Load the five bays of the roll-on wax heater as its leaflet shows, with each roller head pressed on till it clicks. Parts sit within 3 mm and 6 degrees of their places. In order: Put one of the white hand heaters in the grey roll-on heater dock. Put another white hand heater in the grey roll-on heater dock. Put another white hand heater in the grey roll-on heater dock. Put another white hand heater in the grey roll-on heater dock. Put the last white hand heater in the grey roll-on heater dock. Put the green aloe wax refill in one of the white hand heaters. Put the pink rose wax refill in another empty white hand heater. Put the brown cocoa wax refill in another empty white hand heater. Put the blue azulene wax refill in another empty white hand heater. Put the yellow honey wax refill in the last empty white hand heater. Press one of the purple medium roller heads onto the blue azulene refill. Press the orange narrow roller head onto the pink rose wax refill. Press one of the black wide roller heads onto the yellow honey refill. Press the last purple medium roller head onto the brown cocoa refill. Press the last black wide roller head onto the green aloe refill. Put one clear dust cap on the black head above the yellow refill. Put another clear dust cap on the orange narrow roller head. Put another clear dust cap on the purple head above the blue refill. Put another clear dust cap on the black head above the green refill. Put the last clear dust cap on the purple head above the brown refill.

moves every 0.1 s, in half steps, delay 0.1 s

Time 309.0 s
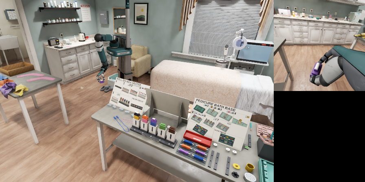C528 R384711703530583453415501448025t514519625i515574625m506545563e383584724

Rt503526493 B553501520
B556501520
B559501522
B561501523
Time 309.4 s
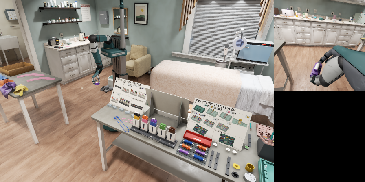C528 R372711688533583455418501443025t515519624i515574625m506545563e369584708

B564501525
B566502526
B568502526
B570502526
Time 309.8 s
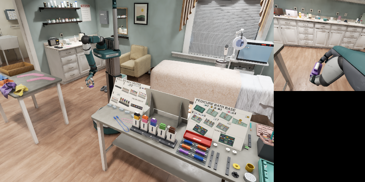C528 R359711668536583457422501437025t515519624i515574625m506545563e355584688

B571502526
B573502527
R502500500 B575502528
B577502529
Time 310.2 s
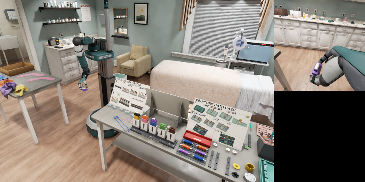C528 R346711646540583460428501431025t515519624i515574625m506545563e340584665

B578502529
B579502529
B578502530
B579502531
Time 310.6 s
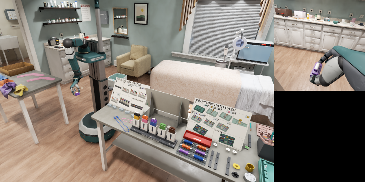C528 R334711620543583464434502425025t515519624i515574625m506545563e326584639

B579502530
B580502530
B580503531
B579503530
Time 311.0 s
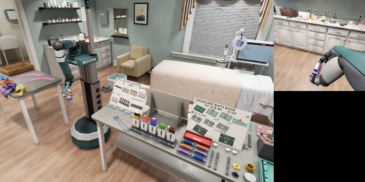C528 R324711593546583468441502419025t515519624i515574625m506545563e315584611

B578502528
B578502527
B577502529
B576502529
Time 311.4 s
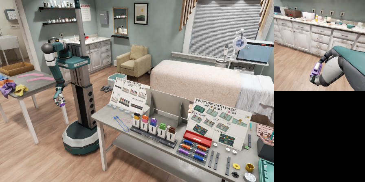C528 R317711566548583472448502415025t515519624i515574625m506545563e306584584

B574502528
B572502528
B571502527
B569502526
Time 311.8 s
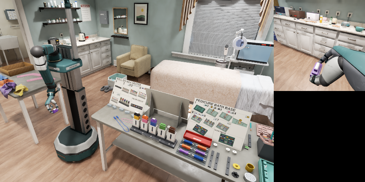C528 R312711540551583476455502411025t515519624i515574625m506545563e300584557

B567502525
B564502524
B562502522
B560502521
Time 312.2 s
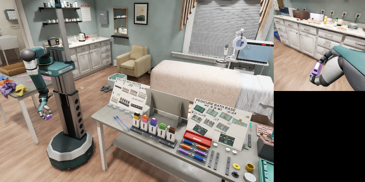C528 R310711517552583480462502408025t515519624i515574625m506545563e297584533

B557501520
B553501518
R498498502 B550501518
B547501518
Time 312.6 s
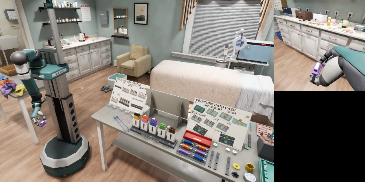C528 R309711498553583483468502405025t515519624i515574625m506545563e295584512

Rt504526493 B544501516
B541501514
R500500500 B537501512
B533501510
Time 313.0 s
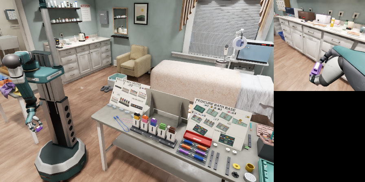C528 R310711483554583486472502404025t517519624i515574625m506545563e295584497

B529500509
B526500507
B522500507
B518500506
